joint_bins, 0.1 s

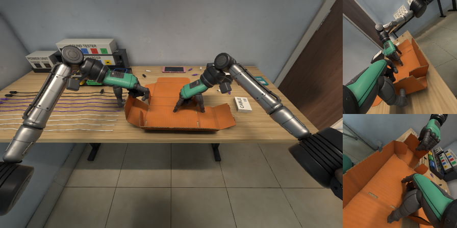R joints 73 24 -47 71 83 -84 -55, 600 -71 814, 1 -2 -100, 2 100 -2, 72, tips 15 -12 123, 15 105 124, 6 43 74, -10 40 66, -22 39 60. L joints 59 31 -23 87 86 -89 -50, 572 131 875, 4 -21 -98, -14 97 -22, 31, tips 16 -15 107, 16 -79 108, 6 -43 74, -10 -40 67, -21 -39 60. Torso joints 156. Base. Head 0 31. Camera 193 1 1197, 71 0 -71, 0 -100 0

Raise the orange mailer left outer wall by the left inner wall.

128 128 128 128 128 128 128 149 128 128 128 128 128 128 128 128 128 128 128 128 128 128 128 131 124 125 129 125 129 133 81 128 128 128 128 128 128 128 128 128 128 128 128 128 128 128 128 128 128 128 128 128
